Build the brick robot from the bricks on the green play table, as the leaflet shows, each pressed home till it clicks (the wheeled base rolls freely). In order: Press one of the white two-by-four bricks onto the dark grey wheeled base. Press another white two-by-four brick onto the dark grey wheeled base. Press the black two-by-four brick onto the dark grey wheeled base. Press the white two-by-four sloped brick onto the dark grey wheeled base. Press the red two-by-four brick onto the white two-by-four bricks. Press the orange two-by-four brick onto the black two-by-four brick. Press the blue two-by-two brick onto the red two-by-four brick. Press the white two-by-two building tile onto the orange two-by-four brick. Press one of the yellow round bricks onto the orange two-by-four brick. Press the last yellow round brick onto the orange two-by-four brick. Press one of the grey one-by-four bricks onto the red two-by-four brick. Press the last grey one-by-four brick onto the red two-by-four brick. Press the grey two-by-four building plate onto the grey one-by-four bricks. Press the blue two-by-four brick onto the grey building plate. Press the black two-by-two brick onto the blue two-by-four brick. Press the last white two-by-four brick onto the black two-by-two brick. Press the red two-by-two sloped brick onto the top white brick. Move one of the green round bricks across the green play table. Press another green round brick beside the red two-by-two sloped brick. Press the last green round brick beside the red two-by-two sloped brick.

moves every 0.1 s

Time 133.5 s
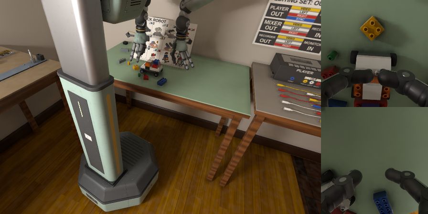C539 R538618506500600500569500427029t500475644i523601631m500521645r477598633e582504465 L480616520499600501536500593004t500513627i523406636m500491628r477402633e430514562

R459501542t500497501r500503498 L439501523500500499500t500516502r500495496
R459505541499500499500 L441506521t500509501i500494494
R462510539499500498500i500503497m500501500r500504496 L452512517i500495496m500497500
R464514537r500503497 L464517513t500501500
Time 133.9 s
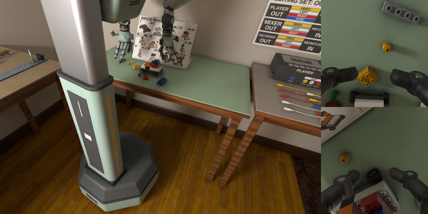C539 R518622527503600497568495427036t500472645i523601631m500526647r477601630e564509484 L454620531500600500536500593037t500528629i523401632m500473631r477397629e402512565

R472519529500500499500r500502498 L480512506i500497498
R481522520 Li500497497
R492515509
hold
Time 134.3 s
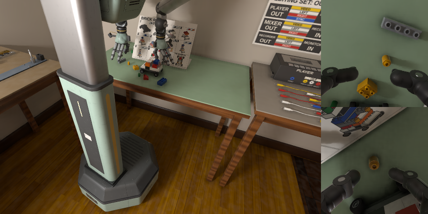C539 R511629534504600496568495427036t500472645i523601631m500526647r477602629e551516492 L451622532500600500536500593036t500528629i523398630m500474631r477397629e396513564

L501499499i500499499
hold
R499499499
hold
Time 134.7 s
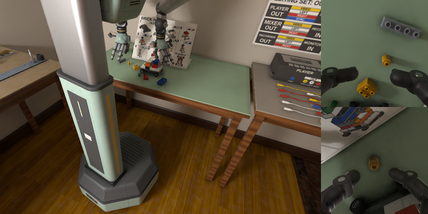C539 R511629534504600497568495427036t500472645i523601631m500526647r477602629e551516492 L451622532500600500536500593036t500528629i523397629m500474631r477397629e396513564

hold
L502499499
hold
hold
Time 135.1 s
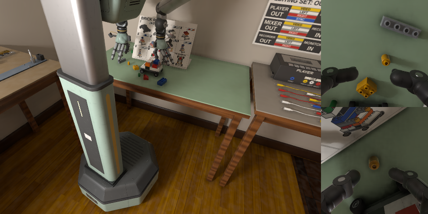C539 R511629534504600497568495427036t500472645i523601631m500526647r477602629e551516492 L451622532500600500536500593036t500528629i523397629m500474631r477397629e396513564

hold
R502506500t500504500i500502498m500496500
R503512500t500505500m500495500
R502513499t500505500m500495500
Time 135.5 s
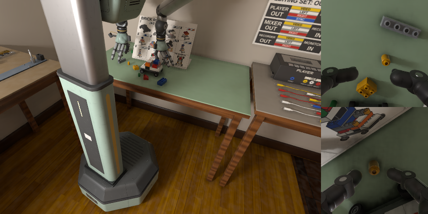C539 R512633535504600497568495427030t500475645i523600631m500522647r477602629e550517492 L451622532500600500536500593036t500528629i523397629m500474631r477397629e396513564

R501511499t500505500m500495500
Rt500505500m500495500
R500501499t500505500m500495500
Rt500505500m500495500
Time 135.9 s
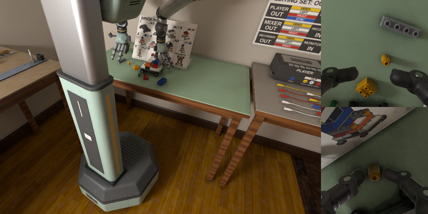C539 R512635535504600497568495427020t500480645i523600631m500518647r477602629e549519492 L451622532500600500536500593036t500528629i523397629m500474631r477397629e396513564

Rt500505500m500495500
Rt500505500m500495500
Rt500505500m500495500
Rt500505498i500502498m500493497
Rt500514494i500499500m500478489r500495504
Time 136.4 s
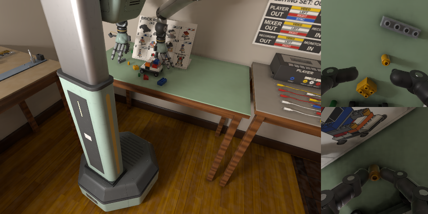C539 R512635535504600497568495427013t500484645i523600631m500514647r477602629e549519492 L451622532500600500536500593036t500528629i523397629m500474631r477397629e396513564

Rt500522488i500497503m500466479r500494505
Rt500524487i500494504m500465478r500494505
R501499498t500524487i500494504m500464478r500494505
R502499498i500494504r500494505
